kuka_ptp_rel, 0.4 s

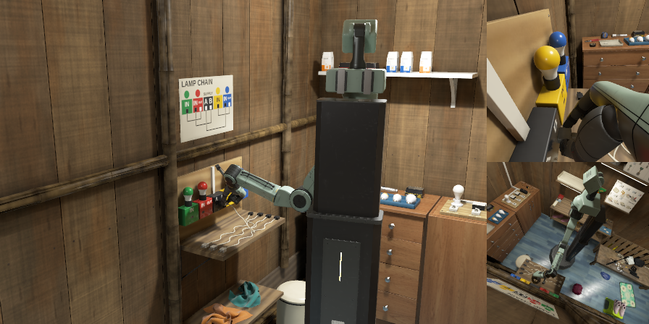R joints -81 24 83 -39 -84 116, 320 628 126, 15 59 -79, 91 -40 -13, 5, tips 14 41 147, 21 76 151, 8 54 76, -13 51 67. Torso joints 736. Base. Camera -1783 -186 843, 92 32 -22, 32 -95 0

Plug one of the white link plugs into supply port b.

PTP_REL {A1 -0.09, A2 -3.18, A3 4.18, A4 -1.27, A5 2.22, A6 -4.38}
GRIP(0.0)
